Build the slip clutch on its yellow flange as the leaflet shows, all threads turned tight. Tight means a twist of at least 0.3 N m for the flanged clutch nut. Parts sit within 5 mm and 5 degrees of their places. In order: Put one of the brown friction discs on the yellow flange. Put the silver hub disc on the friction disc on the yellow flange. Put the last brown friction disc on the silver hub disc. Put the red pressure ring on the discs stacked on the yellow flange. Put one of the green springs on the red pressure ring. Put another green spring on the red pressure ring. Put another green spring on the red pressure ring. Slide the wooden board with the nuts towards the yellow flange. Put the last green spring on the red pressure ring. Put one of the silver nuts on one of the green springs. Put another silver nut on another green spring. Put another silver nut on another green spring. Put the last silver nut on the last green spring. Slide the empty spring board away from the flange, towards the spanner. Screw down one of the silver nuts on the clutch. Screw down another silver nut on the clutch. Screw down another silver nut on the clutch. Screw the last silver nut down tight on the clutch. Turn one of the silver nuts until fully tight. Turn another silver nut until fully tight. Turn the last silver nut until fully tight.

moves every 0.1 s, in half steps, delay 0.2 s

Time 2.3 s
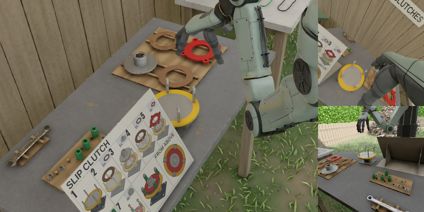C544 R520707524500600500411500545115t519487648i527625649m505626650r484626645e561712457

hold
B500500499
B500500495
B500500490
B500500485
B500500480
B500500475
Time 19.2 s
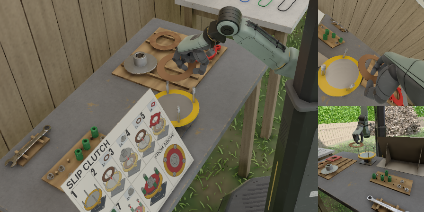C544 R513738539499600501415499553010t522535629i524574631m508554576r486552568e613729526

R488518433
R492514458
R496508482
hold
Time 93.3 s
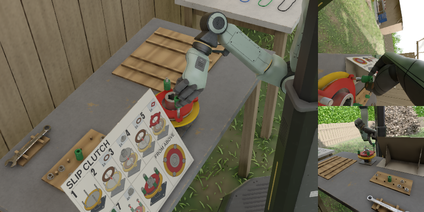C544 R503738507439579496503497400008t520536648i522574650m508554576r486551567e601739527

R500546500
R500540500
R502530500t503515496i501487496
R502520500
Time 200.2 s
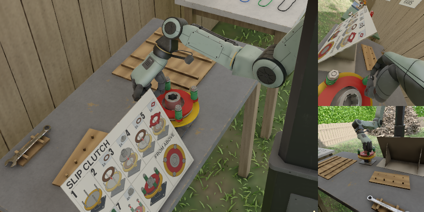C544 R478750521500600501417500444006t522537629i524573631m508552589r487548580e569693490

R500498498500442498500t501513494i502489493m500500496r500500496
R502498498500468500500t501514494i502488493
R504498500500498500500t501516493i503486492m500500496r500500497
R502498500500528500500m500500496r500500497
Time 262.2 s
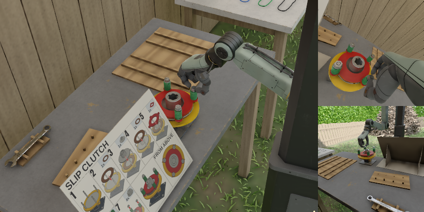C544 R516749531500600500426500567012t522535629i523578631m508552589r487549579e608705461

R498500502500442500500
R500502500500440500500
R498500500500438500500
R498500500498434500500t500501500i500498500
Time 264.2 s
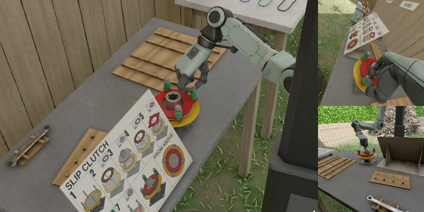C544 R515749531501600499410500457006t521537629i524572631m508552581r487550572e592702481

R504500498502570500500t503512495m500500499
R504500498500566500500
R504500498500560502500t503513494i502487493m500500498r500500499
R502500498502556500500
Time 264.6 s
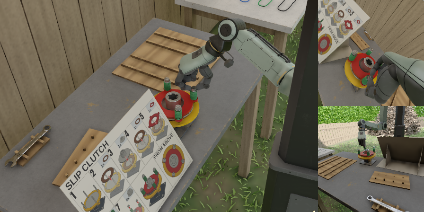C544 R515749531500600499401500514006t521537629i525572631m508553580r487551571e601705468

R502500498502556500500t503514493i502486492r500500498
R502500498502556500500
R502500498502556500500t503515493i503485492m500500499r500501498
R502500498500556500500
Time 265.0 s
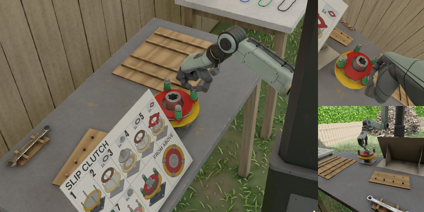C544 R516749531500600499416500555006t522537629i524572631m508553578r487551570e607705461

R502500498500554500500
R502500496502556500500
R500502496502560500500
R500502496500562500500t503515492m500501499
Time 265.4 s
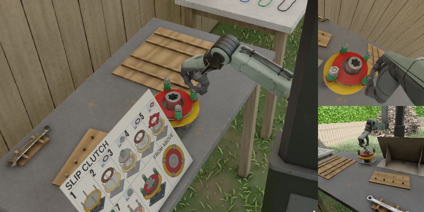C544 R517749531500600499446500584006t522537629i525572631m508553577r487552568e607705461

R500502496500564500500
R500502496500568500500
R500502496500576498500
R498502496500582498500t503515493
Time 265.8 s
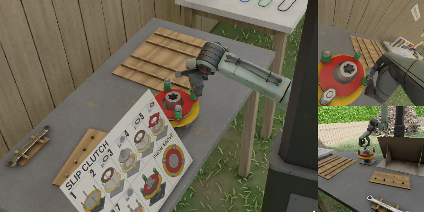C544 R517749530499600500490500600007t522537629i525572631m508554576r487552568e601705464

R498500498500574498500t501507497i501493497
R498500498500558498500t499500500i500500501
R498500500500530500500t500499500i500501500
R500500500500500500500
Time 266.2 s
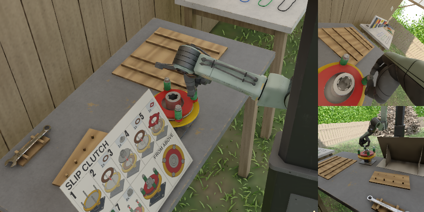C544 R517749530500600500546500589007t522537629i525572631m508554576r487552568e587703469

R500500500500466500500t501498500i500502500
R500500502500436500500t501498500i500502500
R502500502500422500500t500496500i499505500
R500500502500422500500t500498500i499505499m500499504r500499503
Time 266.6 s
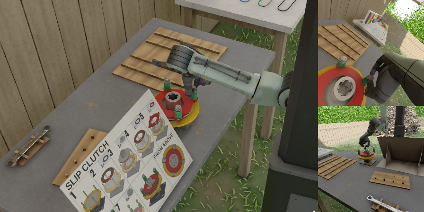C544 R517750530500600500547500588008t522536629i525573631m508554576r487552568e586702469

R498500504500426502500m500498508r500499506
R498498502500430502500t500501500m500498509r500499506
R500498502502436502500m500499508r500499507
R500500502502442502500m500500506r500499506
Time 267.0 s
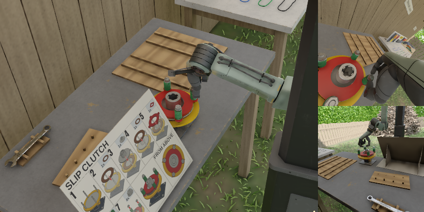C544 R517750530501600499491501600013t522533629i524578631m508553580r487551570e600705464

R498500500500444502500r500498505
R498498500500444502500
R498498502500444502500
R498500502500446502500
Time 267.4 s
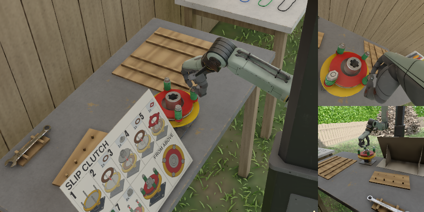C544 R516750530501600500447501585012t522534629i524579631m508552589r487549578e607705461

R498500502500446502500
R500500500500446500500
R500500500500444500500
R498500500498440500500
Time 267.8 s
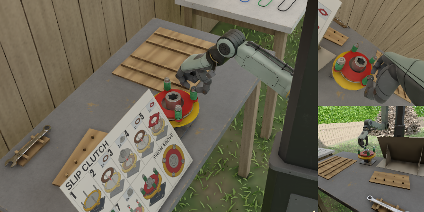C544 R516750531500600500417500555012t522534629i524579631m508552589r487548579e607705461

R498500500498438500500
R496500500500438500500t500501500i500499500m500500501
R498500500500432500500t500504500i500495500
R498500498500424498500t500505500
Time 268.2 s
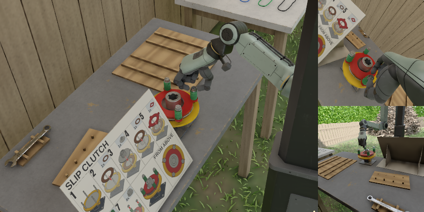C544 R516750531500600500401500513012t522534629i524579631m508552589r487548579e602705467

R498500498500418498500i500495500
R498500498498414498500t500498500i501495500
R498500498498410498500t500497499i501495500
R498500498500418498500t500499499i500499499
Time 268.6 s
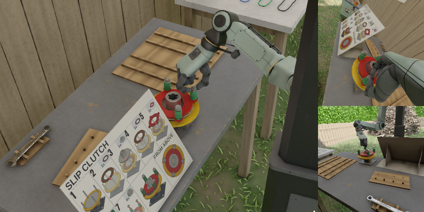C544 R515750530500600501409500458007t522537629i524574631m508552590r487548579e593702480

R498498498500438498500t501504497i501496497m500500498r500500499
R502498498498470498500t500504499i500497498m500500497r500501497
R502500500500502498500t500505498i500496498m500500496r500500497
R504500500500538498500t500505498i501495498m500500496r500500497
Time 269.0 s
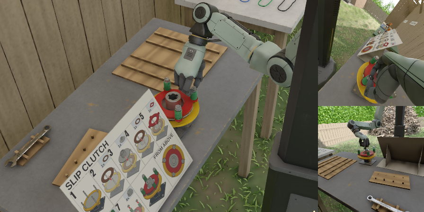C544 R514750530499600500449500414007t522536628i524572630m508552590r487548579e581696493

R504500502500572500500t501506498i501494498r500501497
R502502502500588500500i501493497m500500497
R504502502500590500500t501507498r500501498
R504502502500586500500t501508497i501492496m500500498r500500498
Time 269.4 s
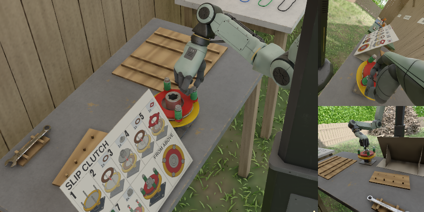C544 R515750530500600500429500430006t522537629i524572631m508552585r487549575e586699488

R504502500500580500500
R504502500502574500500t502509496i502491495m500501498
R504502500502570500500
R504502500502566502500t502510496i502490495m500500498r500501499
